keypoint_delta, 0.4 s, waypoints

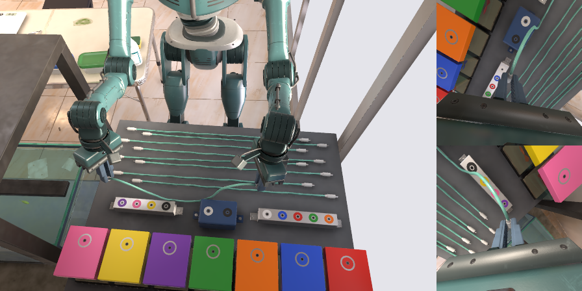R -309 721 358, -7 97 -25, -53 -24 -81, 10. L 105 704 324, -8 98 -16, -21 14 97, 10. Base. Camera 881, -1 85 53, 100 1 0

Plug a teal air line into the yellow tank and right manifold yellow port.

R508468480552471433553477456 L394484502419471461421475482
